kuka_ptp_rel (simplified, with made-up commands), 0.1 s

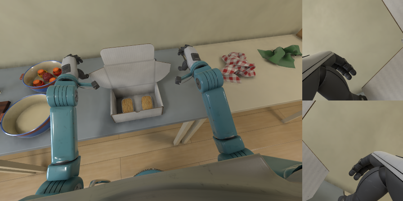R joints 14 9 -6 116 -5 -48 25, 581 -231 183, 64 9 -76, 77 -18 62, 50, tips 15 14 124, 21 79 126, 4 79 125. L joints 17 0 -6 111 -17 -46 29, 603 211 185, 67 -7 -74, -73 -27 -63, 50, tips 15 -14 125, 21 -79 126, 4 -79 126. Torso joints 330. Base. Camera 130 -13 573, 54 -10 -83, -17 -98 0

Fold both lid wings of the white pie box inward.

R: PTP_REL {A1 0.98, A2 -0.68, A3 -1.30, A4 -1.57, A5 -3.24, A6 0.45, A7 2.89}
R: GRIP(50.3)
L: PTP_REL {A1 -0.04, A2 -0.04, A3 -0.02, A4 -0.01, A5 -0.07, A6 0.03, A7 0.01}
L: GRIP(49.7)
